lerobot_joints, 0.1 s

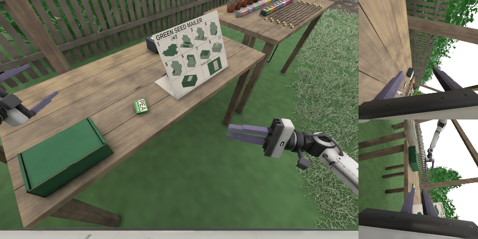R joints 4 48 -19 87 -43 64 -173, 436 -180 911, 25 96 -10, 32 1 95, 22. L joints 75 87 -107 97 101 21 -80, 587 496 1003, 98 -9 -19, 21 38 90, 100. Torso joints 400. Base. Head 0 53. Camera 144 0 1361, 61 0 -79, 0 -100 0
{"right_j1.pos": 3.9, "right_j2.pos": 47.7, "right_j3.pos": -18.9, "right_j4.pos": 86.8, "right_j5.pos": -42.8, "right_j6.pos": 64.5, "right_j7.pos": -172.8, "right_grip.pos": 18, "left_j1.pos": 74.8, "left_j2.pos": 87.4, "left_j3.pos": -106.6, "left_j4.pos": 97.0, "left_j5.pos": 100.9, "left_j6.pos": 21.2, "left_j7.pos": -80.3, "left_grip.pos": 78, "t1.pos": 400.2, "forward.pos": 0.0, "left.pos": 0.0, "turn_left.pos": 0.0, "pan.pos": 0.0, "tilt.pos": 52.6}

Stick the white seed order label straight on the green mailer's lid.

{"right_j1.pos": 4.0, "right_j2.pos": 47.6, "right_j3.pos": -18.9, "right_j4.pos": 86.5, "right_j5.pos": -42.8, "right_j6.pos": 64.7, "right_j7.pos": -172.9, "right_grip.pos": 18, "left_j1.pos": 74.8, "left_j2.pos": 87.4, "left_j3.pos": -106.5, "left_j4.pos": 97.1, "left_j5.pos": 101.3, "left_j6.pos": 21.2, "left_j7.pos": -80.7, "left_grip.pos": 78, "t1.pos": 400.2, "forward.pos": 60.3, "left.pos": -2.4, "turn_left.pos": -3.5, "pan.pos": -0.2, "tilt.pos": 52.6}
